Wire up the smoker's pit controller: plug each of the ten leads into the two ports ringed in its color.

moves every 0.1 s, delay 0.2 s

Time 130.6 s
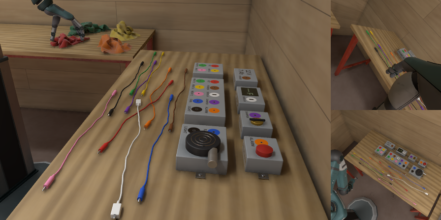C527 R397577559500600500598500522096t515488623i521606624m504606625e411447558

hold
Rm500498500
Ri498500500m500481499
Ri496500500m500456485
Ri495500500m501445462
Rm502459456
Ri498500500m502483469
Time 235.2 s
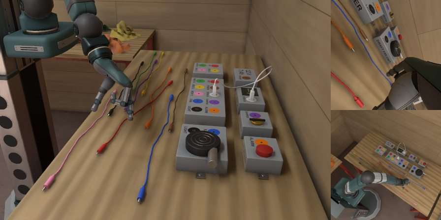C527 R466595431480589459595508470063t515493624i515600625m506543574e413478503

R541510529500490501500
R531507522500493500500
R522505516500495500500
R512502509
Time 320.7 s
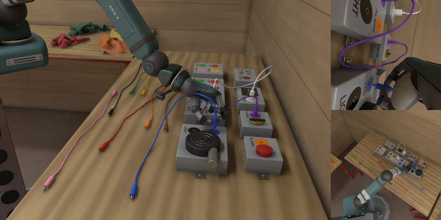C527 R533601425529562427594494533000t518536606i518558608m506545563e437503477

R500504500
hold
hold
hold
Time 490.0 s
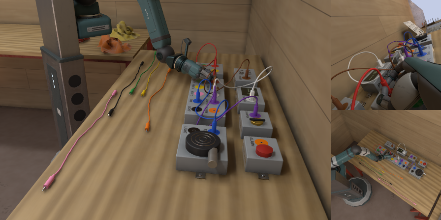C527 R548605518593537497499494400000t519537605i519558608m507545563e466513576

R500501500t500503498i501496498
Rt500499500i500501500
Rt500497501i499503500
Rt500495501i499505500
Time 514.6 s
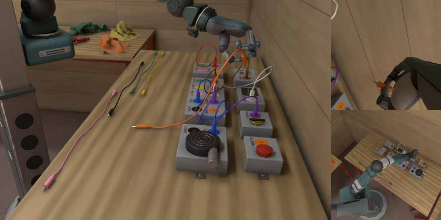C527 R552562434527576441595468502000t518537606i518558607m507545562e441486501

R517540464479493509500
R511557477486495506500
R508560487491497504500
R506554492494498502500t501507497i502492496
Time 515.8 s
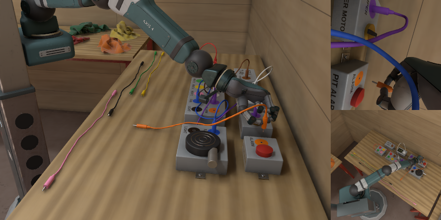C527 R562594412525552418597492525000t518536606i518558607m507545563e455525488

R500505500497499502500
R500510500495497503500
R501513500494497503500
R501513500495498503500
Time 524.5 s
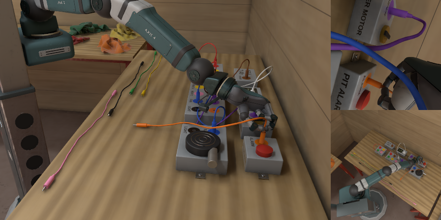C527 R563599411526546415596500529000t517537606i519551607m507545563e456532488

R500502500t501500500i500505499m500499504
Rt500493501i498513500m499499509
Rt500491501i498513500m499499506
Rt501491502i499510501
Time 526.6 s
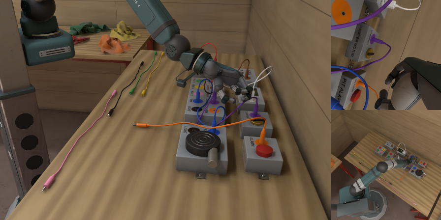C527 R546586430529547417595499532006t518532605i518562607m506543573e449501495

R462506515521512491500t500499501
R468509508524514489500
R472511504525515488500
R473511504525516487500i499500500
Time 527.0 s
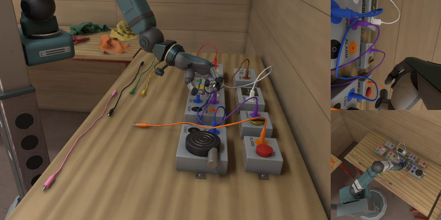C527 R527587440525563426597482518006t518532606i518563608m506543574e441487499

R473511505525516487500
R473510506524516488500
R473510506523516487500
R473511506523516487500
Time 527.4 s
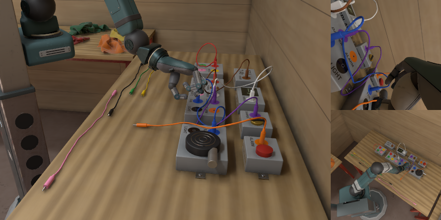C527 R516592443524582447592464486007t518531606i518563608m506543574e437484498

R473511506522517487500
R473511507522517487500
R471511507522517486500
R470512507522518486500
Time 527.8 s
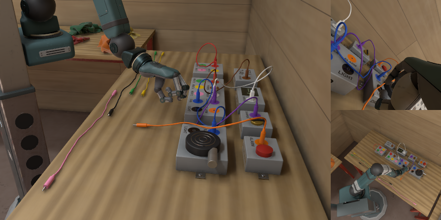C527 R505597447531590470577458452007t518531606i518563608m506543574e434482497

R469513508522518486500
R468514508521518486500
R468514509520518486500
R468513508520519486500
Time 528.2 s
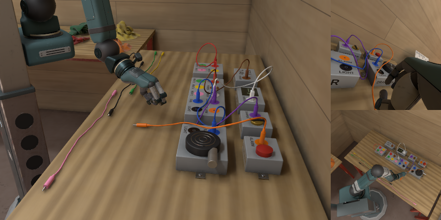C527 R493602451544589489552465422007t518531606i518563608m506543574e432482494

R470513508519518486500
R471512508518517487500
R475510507515515488500
R479509506513513490500
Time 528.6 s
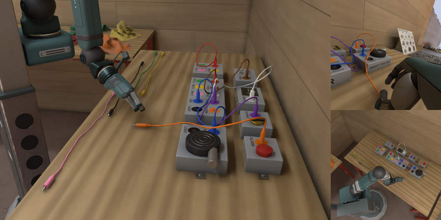C527 R480607455561580500523482404007t518531606i518563608m506543574e431484490

R484507504510510493500
R488505503507507495500
R494503502503504497500
hold
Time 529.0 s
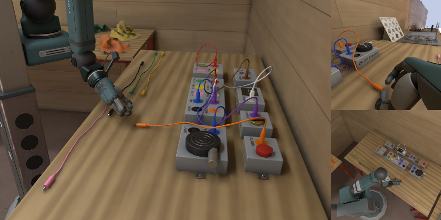C527 R473610457571571501504498400007t518531606i518563608m506543574e431487487

hold
R500499499500500500500
R501500499
R506502497
R511504494
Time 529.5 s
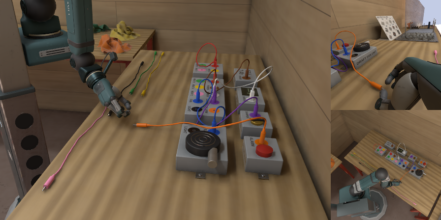C527 R472611458572569501502500400007t518531606i518563608m506543574e431488486

R516505490500499499500
R520507488500499498500
R521509488
R519511489500500498500
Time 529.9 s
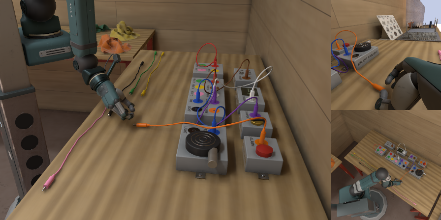C527 R476612455572569502502500400007t518531606i518563608m506543574e433490485

R512513493
R505515496
R501513499500500500500
R500509500t500504500i501496500
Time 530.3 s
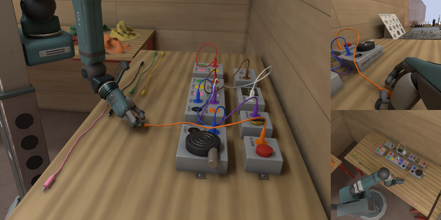C527 R484617451574567502503500400007t518531606i518563608m506543574e436496483

Rt500502499i500498499
Rt500505498i501496498m500500497
Rt500507497i501494497
R499500500499500501500t500506498i501495498m500500497
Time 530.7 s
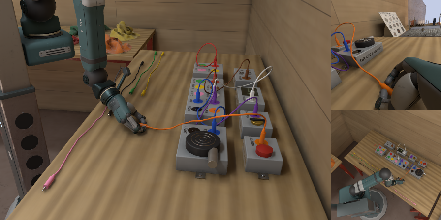C527 R484620451574567502503500400005t518533606i518561608m506543574e438500482

R500500500496497504500t500506498i501495498m500500497
R500500500493494507500t500506497i501494497m500500497
R501500499490491510500m500500497
R501500499487488513500m500500497
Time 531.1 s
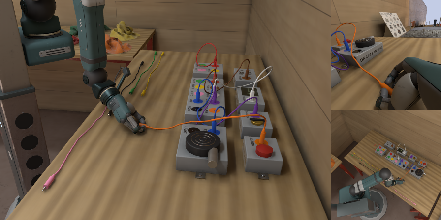C527 R484621451573569502505498400003t518534606i518560607m506544570e438499482

R501499500485486515500t500506498i501494497m500500497
R501500501484485516500t499506498i501494497m500500497
R501501501484485516500m500500497
R501501500484484516500t498507498i501494498
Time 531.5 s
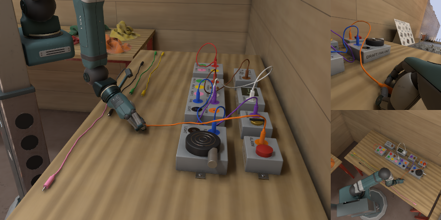C527 R483620450559581499523483404001t519536605i519558606m506544566e437497483

R501502500483484516500i501493497m500501498
R501503501483484515500
R501503501483484515500t497504498i501494497
R501504501483484515500t497502499i501496498
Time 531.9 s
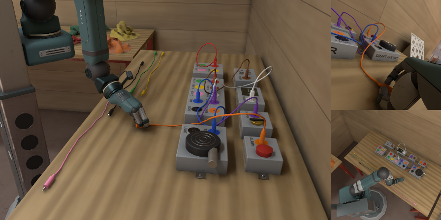C527 R483620450540591490549470418000t521537605i518559607m506545563e436494485

R501504501483483515500t496501500i500497499
R502505502483483515500t496500500m500499501
R502505502483483515500t497499500i501498499m500499502
R501504501483483515500m500499504
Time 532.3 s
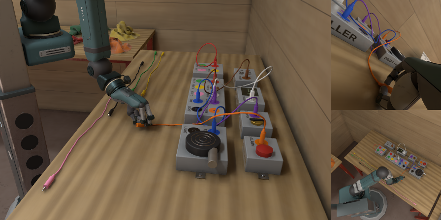C527 R482620449523594475572466440000t520537605i518559607m506545563e436493486

R502504501483484514500t498498500i500499499m500499504
R502503502483484514500i500499500m500500504
R502503502483483514500m500500503
R502502502483483514500t500501500i500497499
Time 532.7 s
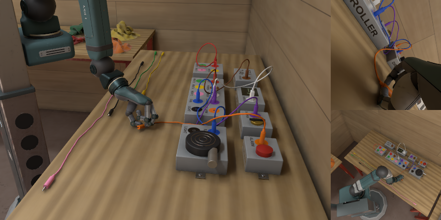C527 R482620449511590457590473467000t518536605i519559607m506544566e437492488

R502502502484484513500t501503500i501495498m500500499
R501502502485485512500t501504499i501494497m500500497
R501501501488488511500
R501501501490490508500t501505498m500500497
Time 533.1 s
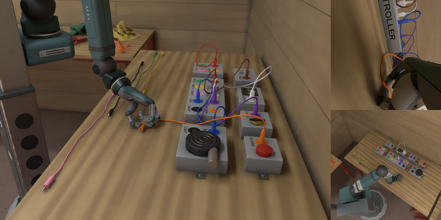C527 R482620448506579438599488494001t517536605i518559607m506544569e438493489

R500500501494494505500t501507497i501493496m500500497
R500498500
R500493500500500500500i501494497m500501498
R500488500t500504498i500496498
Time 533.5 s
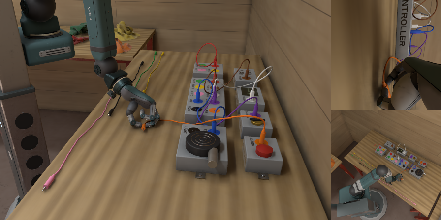C527 R483619448507569428600500509001t518536606i518559607m506544565e439493490

R500483500t500503499i500497499
R500482500
R500488500
R500495500m500500501
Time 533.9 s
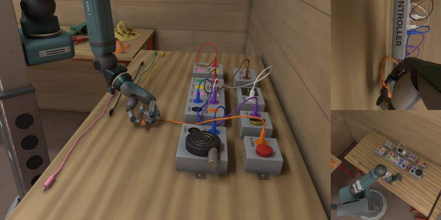C527 R483615448507569428600500509001t518536606i518558607m506545563e437489491

hold
hold
R501489500
R503476500501501499500
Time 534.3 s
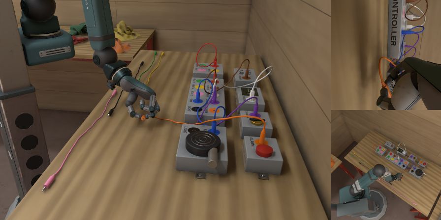C527 R483612448507569428600500509001t518536606i518558607m506545563e435486493

R505461501502501498500
R509452502503501497500
R521447504507503493500
R534450507511506489500
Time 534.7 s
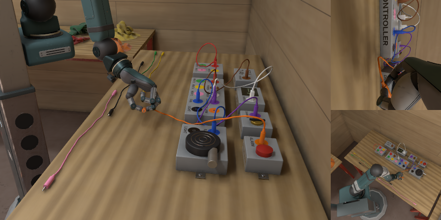C527 R484603449507570429600499509001t518536606i518558607m506545564e430479497

R548465509516508484500
R557481510520510481500t501504498
R554490509522512480500t501505498i501496498m500500499
R545492507523513480500t501506497i501495497
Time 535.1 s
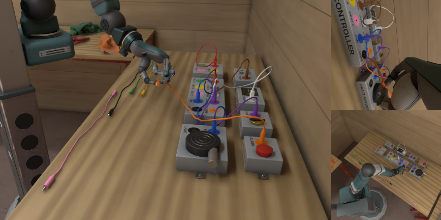C527 R497583452513579440599483499001t518536606i518558607m506545564e423470507

R533491505522514480500t501507497i501494497
R524492502522514480500t501507496i501493497
R520492500522514481500t501508496
R519492499522514481500i501493496
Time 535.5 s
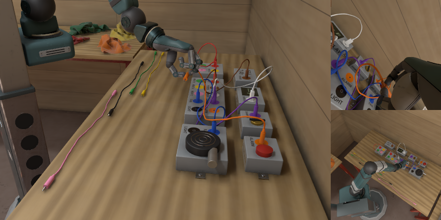C527 R517580455528589464588461472001t518536606i518558607m506545563e429474506

R518493498523513481500
R517493497523513481500
R515494497523513481500
R514494496523512480500
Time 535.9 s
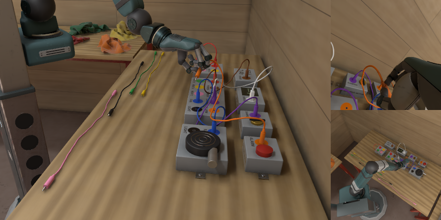C527 R526576455548587486567454441001t518536606i518558607m506545563e431476505

R514495495523512480500
R513497495523511481500
R512503495524511481500
R511511495523510481500
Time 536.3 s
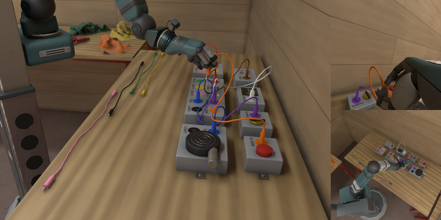C527 R533573455569572503542463417001t518536606i518558607m506545563e435479503

R509527496519508484500
R506539497514506488500
R503537498509503493500i501494497
R502527498505502496500t501505498i501496499
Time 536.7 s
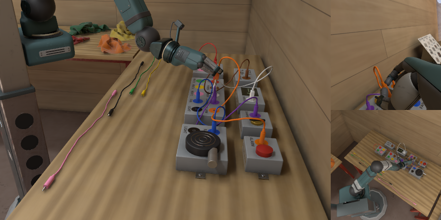C527 R538577453586549512522485404001t518536606i518558607m506545563e441487500

R500514499502501498500t501504498i501497499
hold
hold
Rm500500501
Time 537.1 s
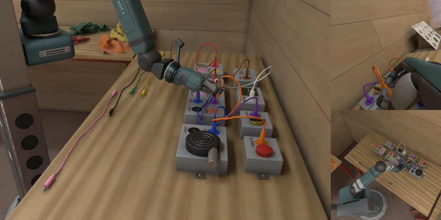C527 R540589453590542513518492402001t518536607i519558608m506545563e447497496

R500500501
R499504505500500499500
R498508510501499499500
R498512513501499498500
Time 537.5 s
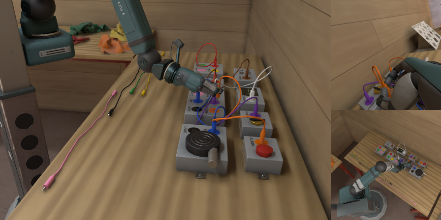C527 R540589453590541513518492402001t518536606i519558608m506545564e447497496

R498516514501499498500
R498518510501499499500
R499516504
R500511501
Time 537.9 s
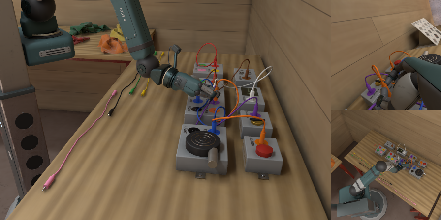C527 R539595458591539515519493402001t518536606i519558608m506545564e449500497

R500507501
R500505501
R500505500
R500505499
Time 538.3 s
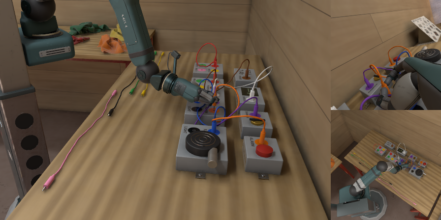C527 R538599459591539516520493402001t518536606i519558608m506545564e451504496

R500504500
hold
R500501500
hold
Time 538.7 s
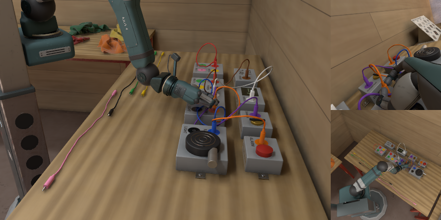C527 R538601459591539516520493402001t519536606i519558608m506545564e452505496

R500501500
Rt499505498i500496498
R500502500t500506497i501495497
R500504500i501494497m500500499
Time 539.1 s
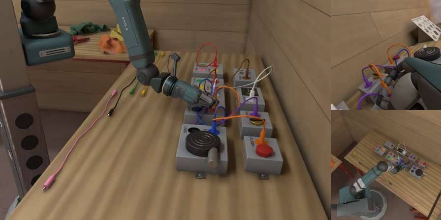C527 R538601459591539516520493402001t519536606i519558608m506545564e452505496

R500505500t500508496i501493497
R500506500t500509495i501492496
R499505501t500511494i501490495
R499505501t500512493i502489494
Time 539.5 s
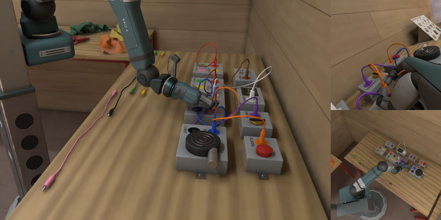C527 R538602459591539516520493402001t519536606i519558608m506545563e452506496

R500505501t500514492i502488493
R501504501i503487492
R500504501t500514492
R498505501
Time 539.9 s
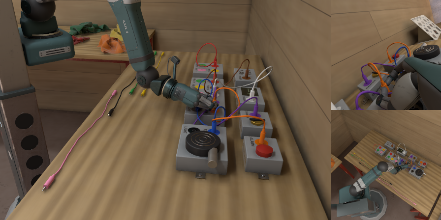C527 R538603459591539516520493402000t519536606i518558608m506545563e453507495

R499505502
R500505501
hold
hold
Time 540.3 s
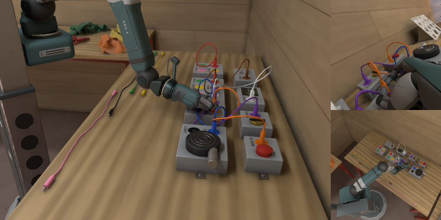C527 R538604459591539516520493402000t520537606i518559608m506545563e453508495

hold
R500502501
R500500501
Rt499509495i502491495m500500502
Rt498499500i500500498m500499506
Rt498493501i499506500m500497509
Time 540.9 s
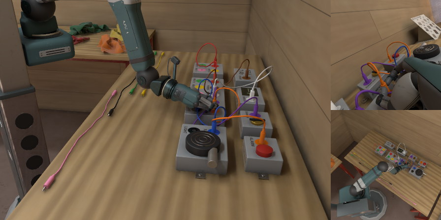C527 R538604459591539516520493402000t520537606i518559608m506545563e453507495

Rt498491502i498507500m500499509
Rt499491501i499506501
R500500499t499494499i500502500
hold
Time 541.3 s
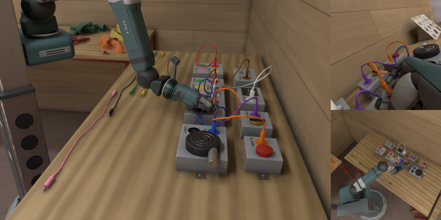C527 R538604459591539516520493402008t518530607i518564608m506543573e453507496

hold
Rt500501500
Rt500503500
hold
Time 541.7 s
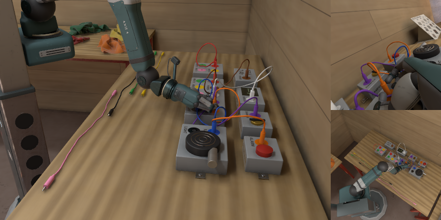C527 R538604459591539516520493402013t517526606i518566608m506543574e453508495

hold
R500497499501500501500
R500493499502500503500
R501490498502500505500
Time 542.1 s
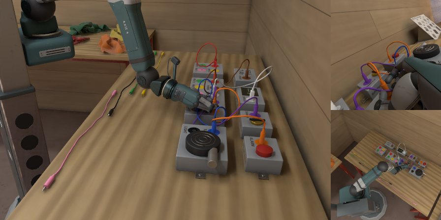C527 R538604459591539516520494402011t517529606i518566608m506543574e453508495

R501489498502500506500
R501490499502500505500
R501493499502500504500
hold
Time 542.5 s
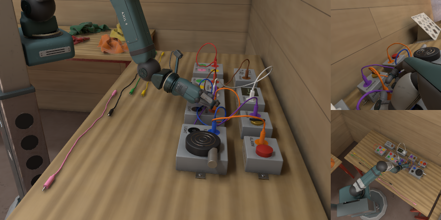C527 R539600458588545517520498402011t517529606i518566608m506543574e451502496

R500499500
hold
Rt500504500i500495500
hold
Ri500495500
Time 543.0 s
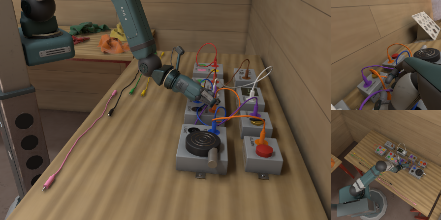C527 R539599458587547518520500402011t517529606i518566608m506543574e449500497

Ri501495500
Rt501502500i501495500
Rt500499500i500495500
Rt500498500i500495500
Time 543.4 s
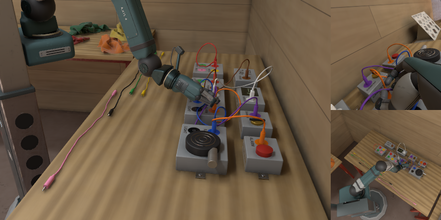C527 R539599458587547518520500402004t517532606i518560608m506543574e449500497

Ri501495500
Ri501495499
Ri501495499
Ri500499500
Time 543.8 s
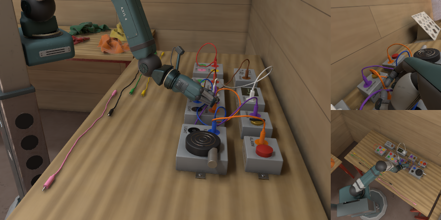C527 R539599458587547518520500402003t517530606i519554608m506543574e449500497

Rt500505498i500496497m500500499
Rt501510496i501492494m500500497
Rt502514493i503487491
Rt502514492i502486490m500500497
